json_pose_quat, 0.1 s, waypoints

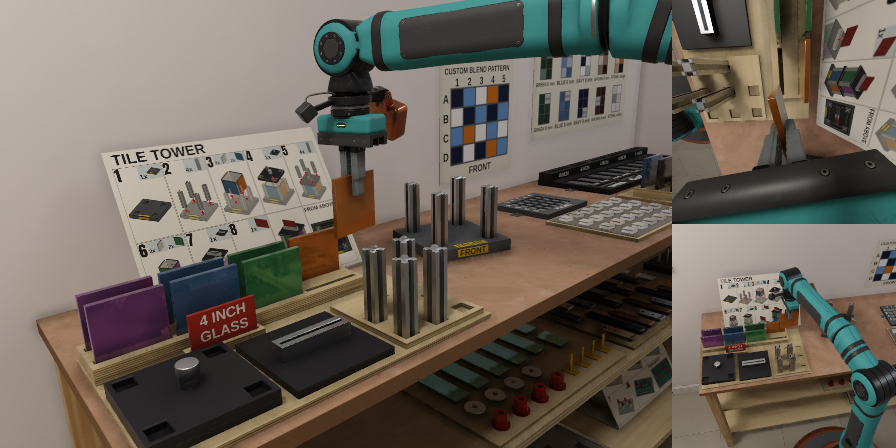R 597 288 184, 1 0 -100, 93 36 0, 8. Base. Camera -189 708 371, 87 -42 -27, -45 -89 -5
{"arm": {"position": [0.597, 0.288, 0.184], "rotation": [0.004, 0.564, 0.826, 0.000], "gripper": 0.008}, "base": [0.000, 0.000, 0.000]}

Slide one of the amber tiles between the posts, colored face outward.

{"arm": {"position": [0.623, 0.193, 0.221], "rotation": [0.014, 0.415, 0.910, -0.006], "gripper": 0.000}, "base": [0.000, -0.001, 0.000]}
